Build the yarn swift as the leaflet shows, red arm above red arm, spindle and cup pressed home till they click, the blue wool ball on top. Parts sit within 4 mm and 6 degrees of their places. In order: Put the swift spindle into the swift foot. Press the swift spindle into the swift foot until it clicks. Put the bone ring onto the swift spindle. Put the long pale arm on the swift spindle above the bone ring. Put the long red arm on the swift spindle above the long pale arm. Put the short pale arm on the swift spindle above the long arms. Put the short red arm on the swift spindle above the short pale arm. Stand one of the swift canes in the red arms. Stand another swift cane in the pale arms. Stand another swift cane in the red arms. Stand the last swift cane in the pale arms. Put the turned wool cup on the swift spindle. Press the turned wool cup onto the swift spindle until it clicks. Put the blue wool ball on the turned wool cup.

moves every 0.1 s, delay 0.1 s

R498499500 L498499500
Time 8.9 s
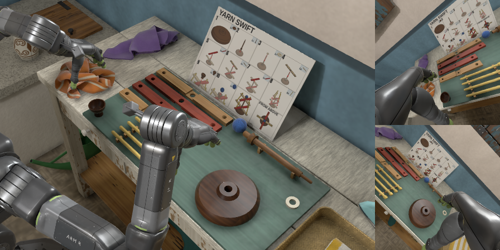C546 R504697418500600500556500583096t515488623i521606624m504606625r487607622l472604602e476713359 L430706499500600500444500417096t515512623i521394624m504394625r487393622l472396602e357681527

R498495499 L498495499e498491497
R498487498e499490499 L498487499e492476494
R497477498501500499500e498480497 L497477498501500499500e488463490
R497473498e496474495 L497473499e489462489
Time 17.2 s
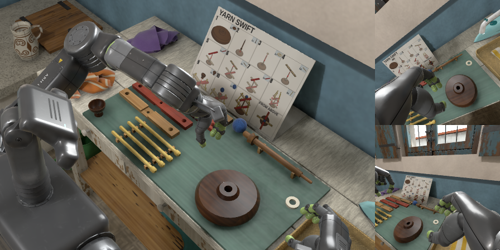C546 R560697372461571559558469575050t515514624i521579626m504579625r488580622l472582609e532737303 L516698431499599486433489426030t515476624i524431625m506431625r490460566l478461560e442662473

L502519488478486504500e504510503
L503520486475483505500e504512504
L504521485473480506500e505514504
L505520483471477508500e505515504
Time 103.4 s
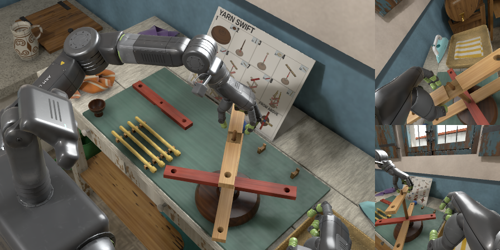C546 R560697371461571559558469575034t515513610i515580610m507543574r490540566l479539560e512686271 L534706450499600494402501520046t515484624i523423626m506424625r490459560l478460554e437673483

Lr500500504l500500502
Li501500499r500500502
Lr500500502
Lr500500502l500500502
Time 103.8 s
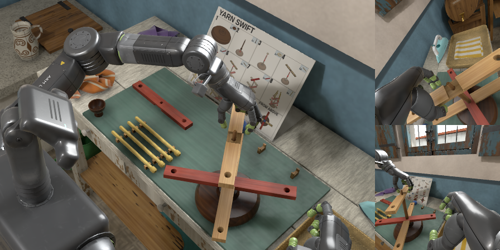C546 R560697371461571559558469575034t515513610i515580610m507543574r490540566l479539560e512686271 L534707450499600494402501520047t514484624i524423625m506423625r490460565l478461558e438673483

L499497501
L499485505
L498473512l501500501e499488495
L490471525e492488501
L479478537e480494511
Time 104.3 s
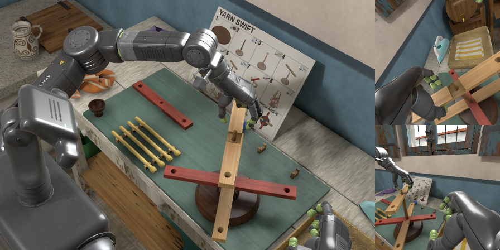C546 R560697371461571559558469575034t515513610i515580610m507543574r490540566l479539560e512686271 L534701452499600494402501520047t514484624i524422625m506423625r490460566l478461559e437671482

L471484546500498500500
L468489550500496500500t501498500i500501500m500501500
L468492549501492500500t501495500i499502500m500502500r500500499l500500499
L467495549501487501500t500499500i500501500m500501500l500501500e466498515
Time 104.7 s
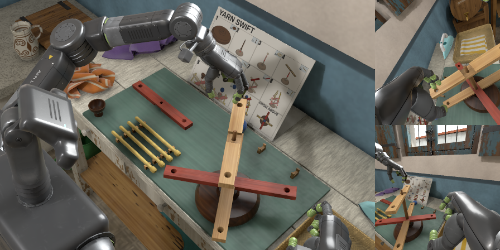C546 R560697371461571559558469575034t515513610i515580610m507543574r490540566l479539560e512686271 L524694469500600494402501518046t515484624i524423625m506423625r490460566l479461560e427670488

L467497548501484501500l500501500e464497513
L466501548501483501500l500500501e464500512
L467509547501484500500l500499500e464505512
L469518545501484500500e467508511
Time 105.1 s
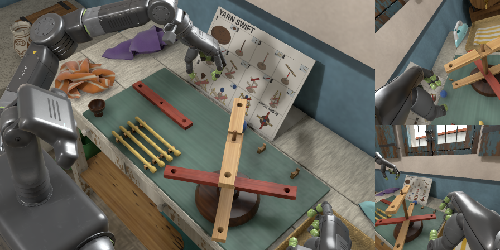C546 R560697371461571559558469575034t515513610i515580610m507543574r490540566l479539560e512686271 L511694489500600495400500497044t515483624i524424625m506424625r490460566l479462560e413670494

L472527542501485501500e469512510
L474535537501487501500r500500501e472514509
L476541534501488500500
L477542533501488500500
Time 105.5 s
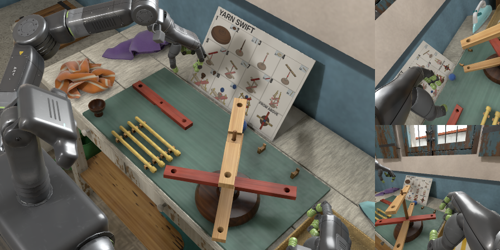C546 R560697371461571559558469575034t515513610i515580610m507543574r490540566l479539560e512686271 L500704506500600496403500477044t515483624i524424625m506424625r490460566l479461560e400674498

L477543533501488500500
L477543533501489501500
L478543532501489501500
L478543532501489500500e483514502
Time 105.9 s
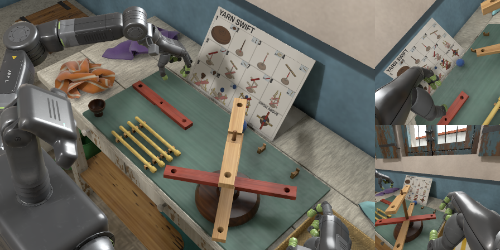C546 R560697371461571559558469575034t515513610i515580610m507543574r490540566l479539560e512686271 L490722519500600498408500461044t515483624i524424625m506424625r490460566l479461560e390682501

L478543532501488500500
L477543533501488500500
L477544533501489500500
L478543533501489500500
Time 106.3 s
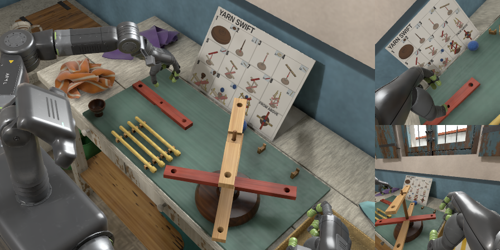C546 R560697371461571559558469575034t515513610i515580610m507543574r490540566l479539560e512685271 L482740532500600499416500446044t515483624i524424625m506424625r490460566l479461560e384689501

L478543532501489500500
L479541530501489500500
L486525519501493500500
L494510508
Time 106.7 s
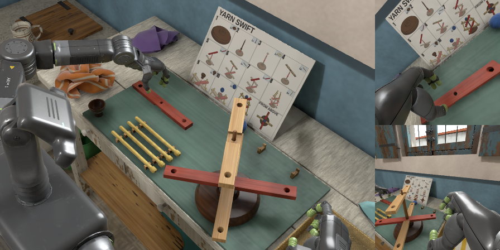C546 R560697371461571559558469575034t515513610i515580610m507543574r490540566l479539560e512685271 L473757545500600500425500434044t515483624i524424625m506424625r490460566l479461560e382696502

hold
hold
hold
hold
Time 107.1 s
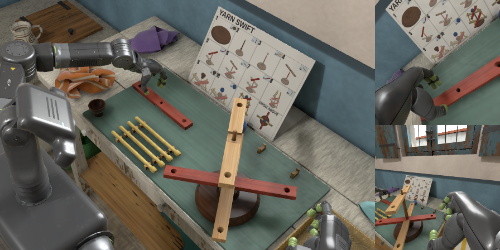C546 R560697371461571559558469575034t515513610i515580610m507543574r490540566l479539560e512685271 L471760547500600500426500432044t515483624i524424625m506424625r490460566l479461560e381697502

L500499500
L501499500
hold
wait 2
L500509500e503501501
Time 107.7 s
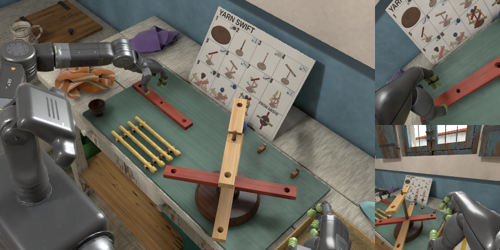C546 R560697371461571559558469575034t515513610i515580610m507543574r490540566l479539560e512685271 L472760547500600500426500432044t515483624i524424625m506424625r490460566l479461560e382697502

L500517500e504503501
L500519500
L499513500
L499511500
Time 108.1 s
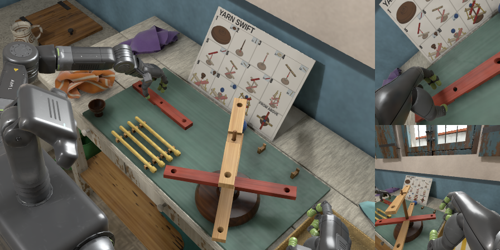C546 R560697371461571559558469575034t515513610i515580610m507543574r490540566l479539560e512686271 L472766547500600500426500432044t515483624i524424625m506424625r490460566l479461560e383698502

L499509500
L499510500
L499509500
hold
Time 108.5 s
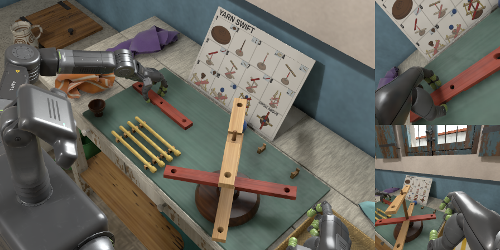C546 R560697371461571559558469575034t515513610i515580610m507543574r490540566l479539560e512686271 L472770547500600500426500432044t515483624i524424625m506424625r490460566l479461560e383700502

L500502500
hold
Lt500495500i500504500m500505500
hold
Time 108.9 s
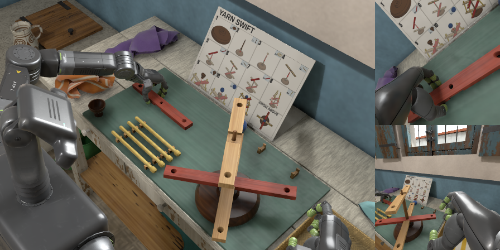C546 R560697371461571559558469575034t515513610i515580610m507543574r490540566l479539560e512686271 L472771547500600500426500432044t515483624i524424625m506424625r490460566l479461560e384701502

L499499500t500495500i500504500
Lt500496500i500504500m500505500
Lt500496500i500504500
Lt500501500i500504500m501500500
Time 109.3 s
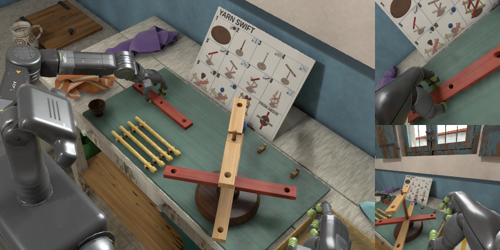C546 R560697371461571559558469575034t515513610i515580610m507543574r490540566l479539560e512686271 L472771547500600500426500432034t515478624i524429625m506430625r490460566l479461560e384701502

Lt500498499i500499500m500501499
Lt501488497i499504499m500506498r500500498l500500499
Lt502476494i498508498m499511497r500500497l500500497
Lt503471491i498513497m499514495l501500497
Lr500500497
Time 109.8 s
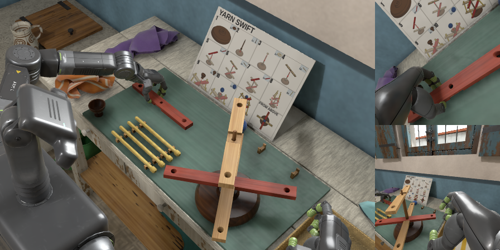C546 R560697371461571559558469575034t515513610i515580610m507543574r490540566l479539560e512686271 L472771547500600500426500432031t515476624i523430625m506430625r490460564l478461558e384701502

Li499514497m500515495r500500497l501499498
Lt502473492l500500498
Lr500500497l500500498
Lt502473491r500500497l500500498
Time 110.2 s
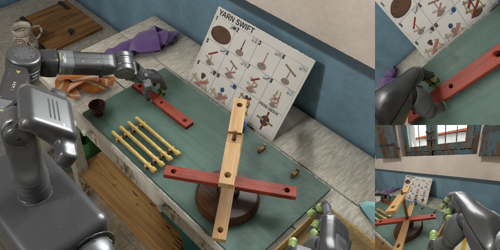C546 R560697371461571559558469575034t515513610i515580610m507543574r490540566l479539560e512686271 L472771547500600500426500432030t515476624i524430625m506431625r490460561l479460555e384701502

L500497500
L500486500r500499497l500499498
L500473499
L500464498
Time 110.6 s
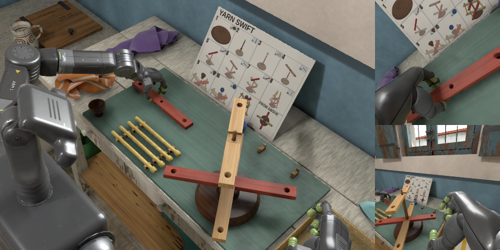C546 R560697371461571559558469575034t515513610i515580610m507543574r490540566l479539560e512686271 L472768547500600500426500432030t515476624i524430625m506431625r491459558l479460553e383700502

L501460496500499500500r499499499l500499499e496483499
L504455490499498500500e498482499
L507452485499497500500e498480498
L509449479499496500500r500499499l500500499e501479498
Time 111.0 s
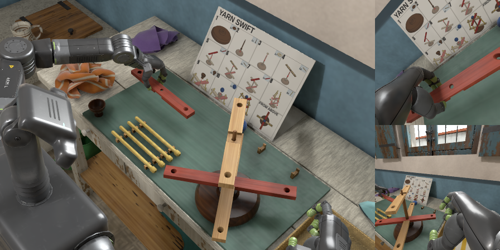C546 R560697371461571559558469575034t515513610i515580610m507543574r490540566l479539560e512686271 L473752544500600500428500431030t515476624i524430625m506431625r490458557l478458552e381694502

L511447477500496499500
L511447475500496499500
L511450476500496500500
L511448476499496500500e511476496
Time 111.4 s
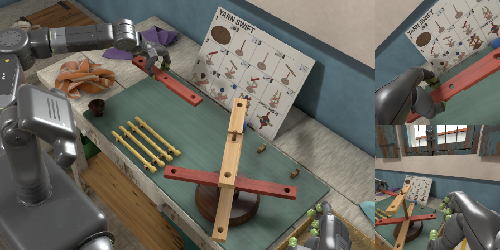C546 R560697371461571559558469575034t515513610i515580610m507543574r490540566l479539560e512686271 L478731535501600500432501427030t515476624i524431625m506431625r490458556l478458551e382686501

L511448476499496500500e514474495
L511448476500495500500e516474494
L512449474500495500500e517475493
L513451472499495500500e519473491
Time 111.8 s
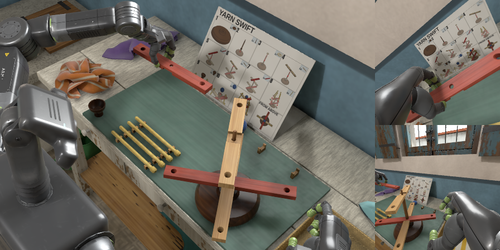C546 R560697371461571559558469575034t515513610i515580610m507543574r490540566l479539560e512686271 L483710525501600500437501423030t515476624i524430625m506431625r490458556l478458551e387676499

L514456468499495500500
L517464462499493500500
L520473456500492499500
L523485452500492499500
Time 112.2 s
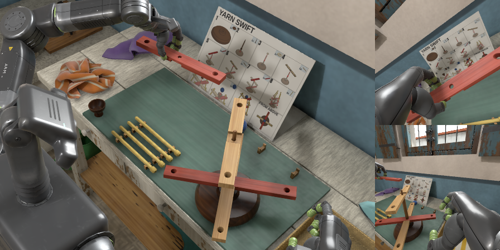C546 R560697371461571559558469575034t515513610i515580610m507543574r490540566l479539560e512686271 L489694511501600499444500417030t515476624i524431625m506431625r490458556l478458551e396666495

L524493450500492499500e532480484
L524499448499491500500e535482482
L523500449499491500500e536484480
L523500450499491499500e538486478
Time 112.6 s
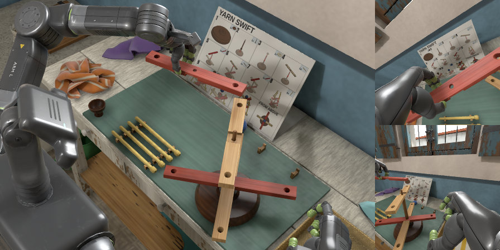C546 R560697371461571559558469575034t515513610i515580610m507543574r490540566l479539560e512686271 L500692490502600499454500411030t515476624i524431625m506431625r490458556l478458551e409658489

L523500449499491499500e539486474
L523500449499491499500t501473491r500499500e540488471
L523500449499491499500e541490467
L524500448499491499500
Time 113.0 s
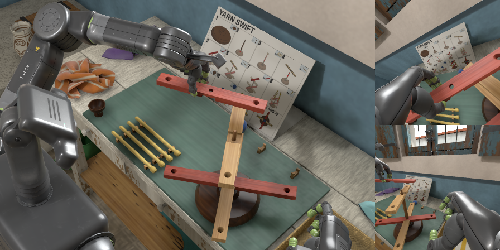C546 R560697371461571559558469575034t515513610i515580610m507543574r490540566l479539560e512686271 L510692469503600499466500406030t515476624i524431625m506431625r490457556l478458551e425653479

L523500449500491499500
L523500449500491499500
L522500452499492499500
L513500470499495500500e522499470
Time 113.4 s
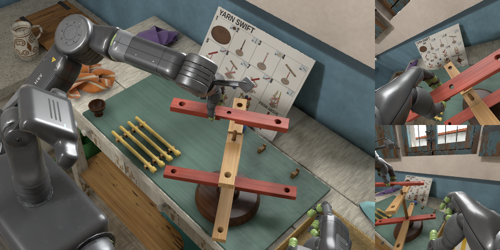C546 R560697371461571559558469575034t515513610i515580610m507543574r490540566l479539560e512686271 L520693448505600499479500402030t514476624i524431625m506431625r490457556l478459551e441651464

L504500489
hold
L498499503500500499500
hold
